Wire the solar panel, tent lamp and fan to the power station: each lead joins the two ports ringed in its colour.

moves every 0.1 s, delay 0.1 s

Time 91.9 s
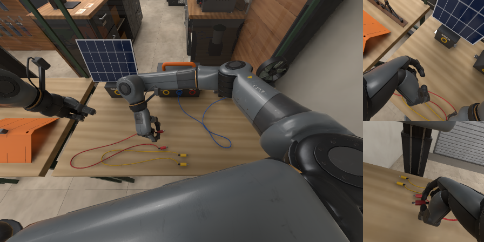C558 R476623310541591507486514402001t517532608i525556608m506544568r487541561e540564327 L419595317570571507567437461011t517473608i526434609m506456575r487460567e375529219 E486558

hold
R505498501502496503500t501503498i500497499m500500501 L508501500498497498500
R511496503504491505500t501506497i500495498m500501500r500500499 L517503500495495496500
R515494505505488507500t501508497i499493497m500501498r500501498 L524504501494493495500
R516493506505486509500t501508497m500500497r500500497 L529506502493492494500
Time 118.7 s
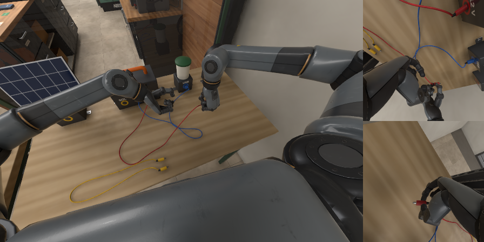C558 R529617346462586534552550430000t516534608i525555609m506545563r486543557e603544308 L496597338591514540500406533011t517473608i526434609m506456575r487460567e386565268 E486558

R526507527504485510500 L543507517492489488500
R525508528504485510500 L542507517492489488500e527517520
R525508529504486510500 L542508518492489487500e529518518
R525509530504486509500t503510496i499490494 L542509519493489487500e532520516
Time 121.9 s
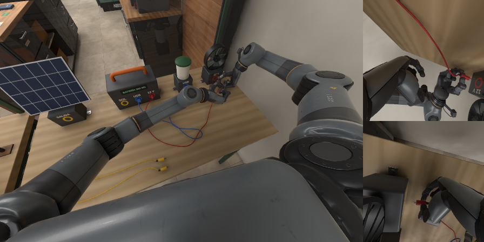C558 R556628397414550501550585482000t517533608i525555609m506545563r486543556e593562314 L553608366561491579432444547011t517473608i526434609m506456575r487460567e439593286 E486558

R497499507
R499499503
hold
hold
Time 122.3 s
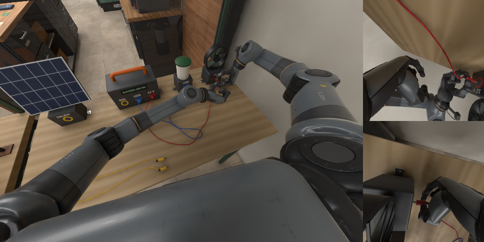C558 R555628399414551501550585482000t517533608i525555609m506545563r486543556e590563316 L553608366561491579432444547011t517473608i526434609m506456575r487460567e439593286 E486558

hold
R500500500
R500501500
R499501501
R499500502
R498499503
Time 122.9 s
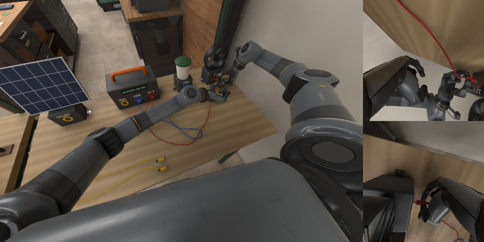C558 R555629400414551501550585482000t517533608i525555609m506545563r486543556e590563316 L553608366561491579432444547011t517473608i526434609m506456575r487460567e439593286 E486558

R498500503t503509497i499491494
R498500504
R498499505t503510496i499490493
R497499506t504512495i499488492
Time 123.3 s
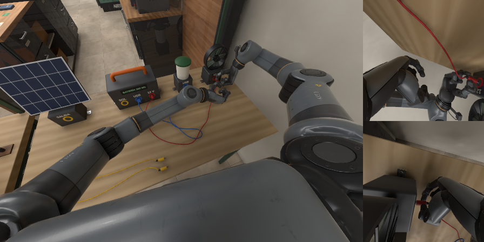C558 R555628401414551501550585482000t517533608i525555609m506545563r486543556e588563318 L553608366561491579432444547011t517473608i526434609m506456575r487460567e439593286 E486558

R495500507t504514494i499487491
R495499507t505515493i499485489
R494499508t506517492i499484488
R494499508t507518491i499482486 L498501501
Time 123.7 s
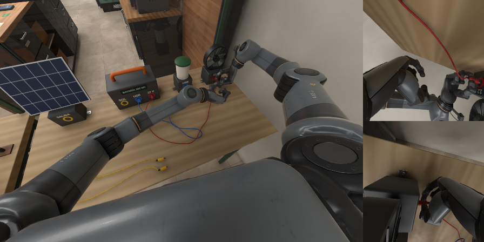C558 R554628403414551501550585482000t515535607i525555609m506545563r486543556e584564320 L553608366561491579432444547011t517473608i526434609m506456575r487460567e439593287 E486558

R495499508
R495499506
R496499505
hold
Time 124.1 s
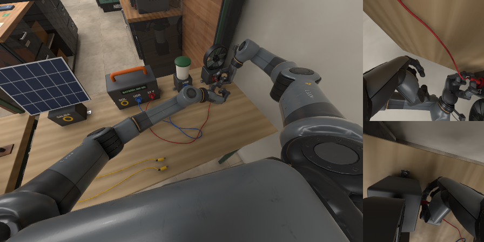C558 R553628404414551501550585482000t514535607i525555609m506545563r486543556e582564321 L552608366561491579432444547011t517473608i526434609m506456575r487460567e438593287 E486558

hold
R498499503
R499499501
R499500500 L500500502
